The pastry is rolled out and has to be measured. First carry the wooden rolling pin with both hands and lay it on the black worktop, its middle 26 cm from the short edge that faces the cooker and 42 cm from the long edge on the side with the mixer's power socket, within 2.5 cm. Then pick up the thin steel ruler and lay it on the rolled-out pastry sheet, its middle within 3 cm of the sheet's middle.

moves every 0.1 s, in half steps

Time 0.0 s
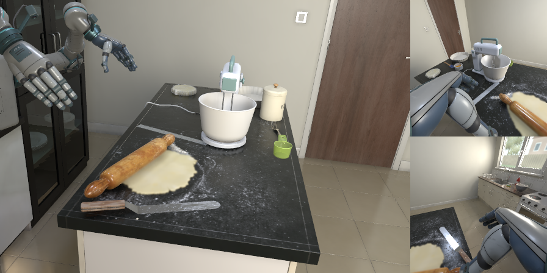C524 R424571455543584534562500422093t515490622i521603619m504605623r487605619l472601598e309543419 L430586573535585460429496430093t515510622i521397619m504395623r487394619l472398598e362597636

Rt500501500i500499500m500499500r500499500l500499500 Lt500499500i500501500m500501500r500501500l500501500
R500506502t500512500i500489503m500488500r500488500l500492504 L503502492504502500500t500489500i500510503m500511500r500511500l500508504
R500514506498498498500 L510506477508506499500t500488502i500505502m500503501r500506500l500504502
R501524510494494496500t500511500i500492502m500489500r500489500 L519512462514510499500t500496500m500504500r500504500l500502501
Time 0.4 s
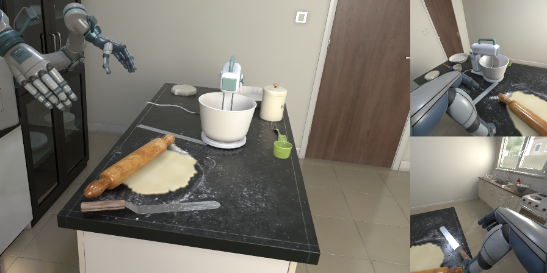C524 R424573456544584533563498423079t515500622i521594622m504595623r488595620l472595602e309543419 L431586570534586463427499432083t515500623i521403621m504401624r487402620l472404601e364596636

R501532512492492497500t500511500i500492502m500489500r500490499l501495502 L524518448520514498500t500497500i500503501m500504500r500503500l500499500
R503540514490492495500t500510500i500491501m500493500r500491500l501494503 L525524438524516498500t500500499m500503499r500504500l500502501
R503546516490492495500t501510500i500487501m500498500r500493500l501492503 L525530432526518498500t500498500m500504500l500503502
R503548518490492495500t500500499i500494500m500495500r500496500l500501500 L525536432528520500500t500490500i500506501
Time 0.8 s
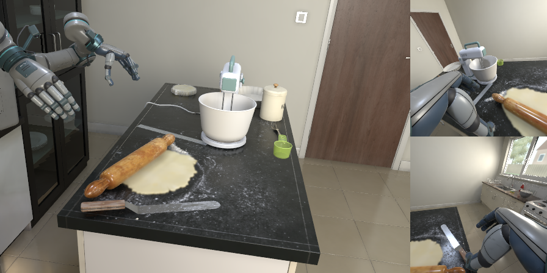C524 R424582459545584530568490427058t515512622i521582623m504588623r488585620l473587605e309544418 L436592557531592475419512443079t515499622i521406622m504405623r488405620l472405602e377590632

R504550520489490493500t500499500l500497501 L523538432530522500500t501473498i499514502m500508500
R503550518489490493500l500497501 L523536438530522498500t500492500i500505501m500503500
R503550518488490495500t500501500r500499500 L523536440530522498500t500509499i500495499m500499499
R505548516490492495500t500504500i500498500m500498500 L524536444528520498500m500496500
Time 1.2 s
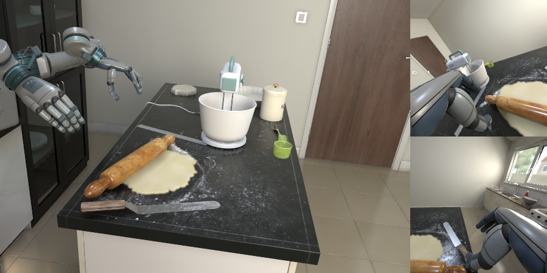C524 R425593463547585525572480434057t515510622i521582623m504583623r488583619l473585606e312544418 L441601544529595492411524461068t515492622i521410623m504407623r488406620l472406602e392587623

R505550516490490495500t501519497i499490500m500494499 L524538446530520498500
R505548514487490493500t500502500i500501500m500500499 L522538450530520498500t500504500m500499500
R505550514487490493500i500503500m500502500 L522538452530522498500
R505550514489490493500 L521538456530522498500
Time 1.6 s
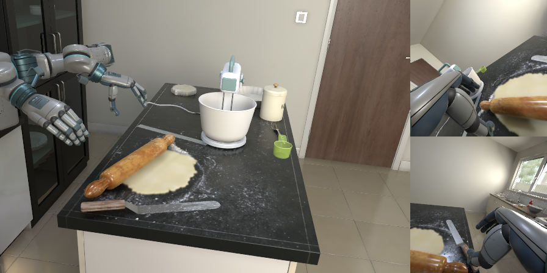C524 R426604466549584522576471442052t515515622i521581623m504582623r488583619l473585606e317545418 L447609534531595509407532482078t515499622i521406622m504406623r488406620l472406602e402586613

R507550513490490495500 L519538460528522498500
R507550513488492495500 L519540464528522498500
R509548511487492493500t500499500 L520542468528520498500e523512468
R509548511489490493500 L518542470530520498500
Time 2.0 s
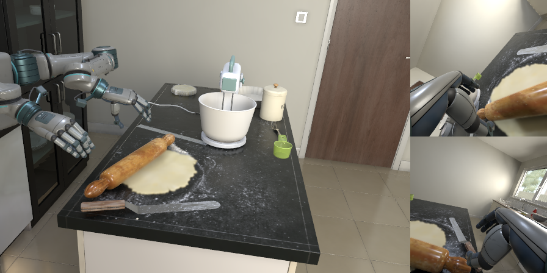C524 R428615469552584518578463450055t515513622i521582623m504583623r488583619l473585606e324547419 L451618526534591525406535504078t515499622i521406622m504406623r488406620l472406602e408587605

R509548509490490495500 L516542475530522500500
R509550507488490495500 L516544479530522498500
R509548507487490493500 L515544483528522498500
R509544509490492495500 L513540487526520498500
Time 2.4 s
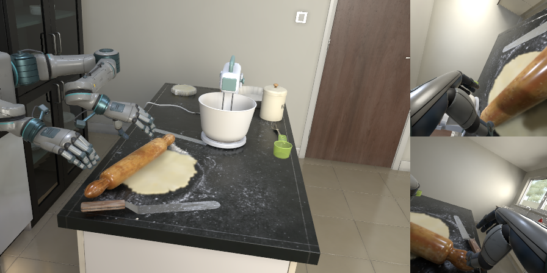C524 R430625471554583515580455460055t515513622i521582623m504583623r488583619l473585606e332551420 L455627522541583538409532527078t515499622i521406622m504406623r488406620l472406602e412588599

R509536507492494495500 L511534489522516498500
R506526505494494496500e520520498 L507526493516512501500
R504520502496496498500 L506518496512508499500
R502512500498498498500 L502510498506506500500
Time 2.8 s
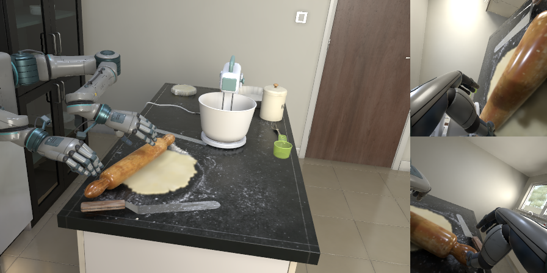C524 R431631471555582513580452465055t515513622i521582623m504583623r488583619l473585606e337554420 L456632521545578544412529538078t515499622i521406622m504406623r488406620l472406602e413589597

L500504500502502500500
L500500502
hold
hold
R504514502 L504512502
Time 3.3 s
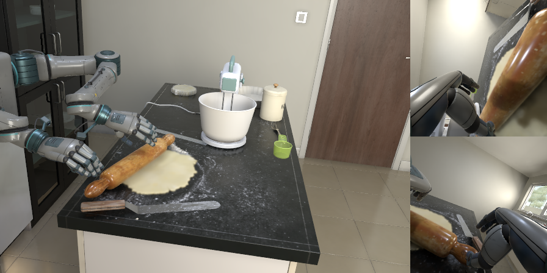C524 R431631472556582513580451465055t515513622i521582623m504583623r488583619l473585606e337555420 L456632521545578544412529538078t515499622i521406622m504406623r488406620l472406602e413590597

R512532503 L513532507
R518550503 L519548512
R522560502 L521558514
R518554503 L517552513
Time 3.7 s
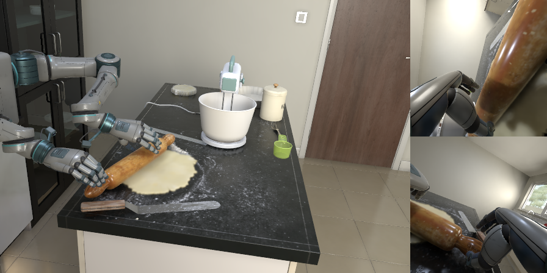C524 R435640472556582513580451465055t515513622i521582623m504583623r488583619l473585606e345560421 L460641523545578545412529538078t515499622i521406622m504406623r488406620l472406602e412593598

R512542503 L511540509
R506522502 L504522506
hold
hold
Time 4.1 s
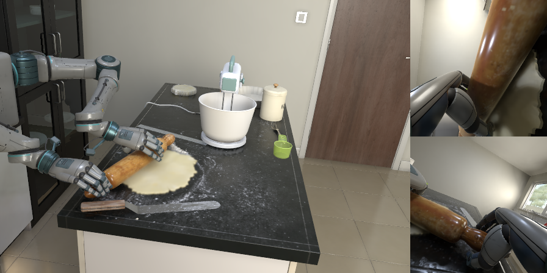C524 R437646473556582513580451465055t515513622i521582623m504583623r488583619l473585606e348564423 L461647525545578544412529538078t515499622i521406622m504406623r488406620l472406602e412595599

hold
Rt500501500i500498500m500499500r500499500l500499500 Lt500499500i500501500m500502500l500501500
Rt500512500i500487500m500488500r500488500l500489502 Lt500488500i500512501m500512500r500511500l501510504
Rl500490502 Li500511501m500512500l500509503
Ri500488500m500488500r500488500 Lt500489500i500515501m500512500r500511500l500506502
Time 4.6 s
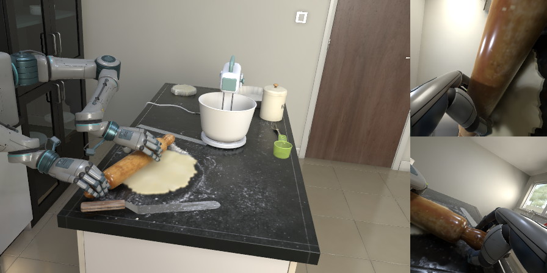C524 R437646473556582513580451465038t515520622i521573623m504574623r488574620l472577607e348564423 L461647525545578544412529538062t515492622i521415623m504415623r488413620l472413605e412595599

Rt500494500i500494500r500493500l500493500 Lt500503500i500512500m500512500r500511500l500510502
Rt501506498i500494499m500499499 Lt500499500i500502500m500499500r500506500l500506501
Rt503524492i499487497m500496498l500496500 Lt501483498i500507499m500501499
Rt504539484i499480494m500492496 Lt503464492i499514498m500505498
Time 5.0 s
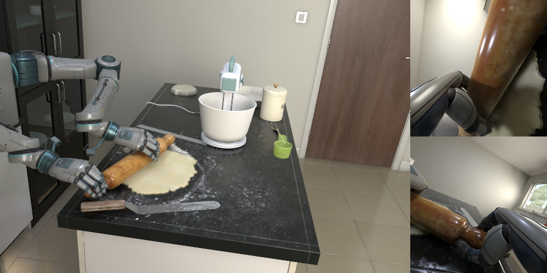C524 R437646473556582513580451465032t516522622i521568623m504569622r488568620l472570607e348564423 L462647525545578544412529538055t515491622i521422623m504419623r487421620l472420606e412595599

Rt504535485i499479493 Lt504455486i499525495m500514497r500507499l500505501
Rt504537483i499472491m501486496r500494500l500494500 Lt504456485i499526495m500516497r500506499l500506501
Rt504537483m501485496l500493500 Lt503456484i499527495l500506501
Rm501486496 Lt503455483i500527494m501516497r501506499l500505501
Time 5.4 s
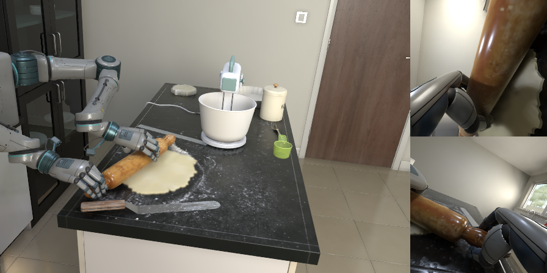C524 R437646473556582513580451465028t514524621i517567622m504567622r488564620l472565608e349564423 L462647525545578544412529538050t516488623i521424623m504422622r487421619l472426607e412595599

Rt505538482r500493498 Lt503454482m501516496r501506499
Lt503453481i500528493m501517496l500504500
hold
hold
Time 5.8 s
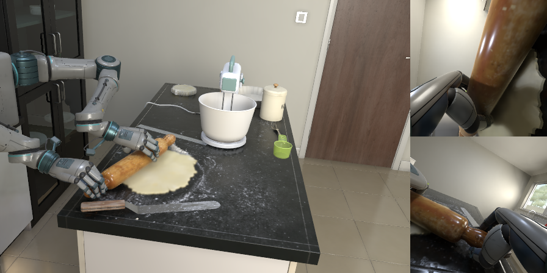C524 R437646473556582514580451465028t514523622i516566622m504566622r487561619l472563608e348564423 L462647525545578544412529538050t517488623i522425623m505422623r488422619l472431608e412595599

R500494496 L500496500t502454482i498527494m500518496l500502500
R500486496 L500488500t502456484i498526495r500505500
R502474498 L506476498500502500500t502458486i498525496m500517497
R508464497500504500500 L514462497t501461488i499523496m500516497r500504500
